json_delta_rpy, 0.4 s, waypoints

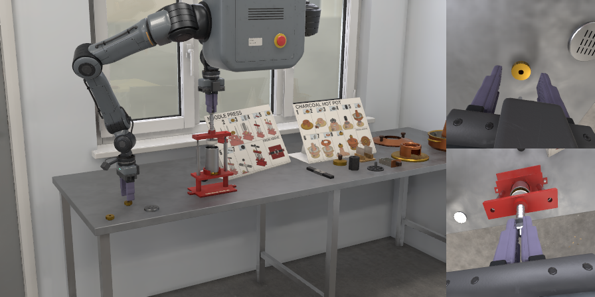R 312 -4 1099, 0 0 -100, 0 -100 0, 10. L 308 359 802, 0 0 -100, -100 -1 0, 54. Base. Camera -1715 1017 1529, 86 -45 -25, -47 -88 0

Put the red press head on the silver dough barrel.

{"right": {"position": {"x": -0.3, "y": 0.2, "z": -9.7}, "rotation": {"roll": -0.2, "pitch": -0.5, "yaw": -0.5}, "grip": 0.00}, "left": {"position": {"x": 0.1, "y": 0.1, "z": 0.0}}, "base": {"forward": -0.4, "left": 0.2, "turn_left": 0.0}}
